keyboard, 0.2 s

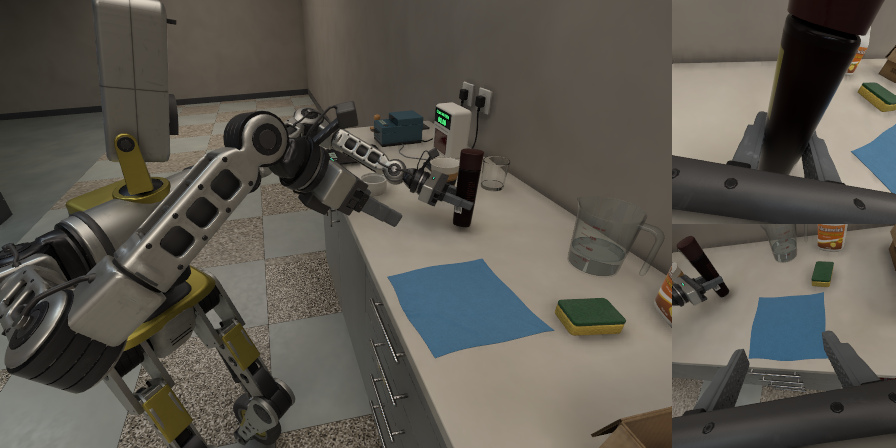R 49 265 503, 71 62 34, 43 0 -90, 78. L 328 468 887, 87 26 -41, -42 0 -91, 34. Camera 550, -2 51 86, 100 4 0

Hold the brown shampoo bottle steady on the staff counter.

R> d7 f4 w1 L> a14 r4 s31 e2 x10
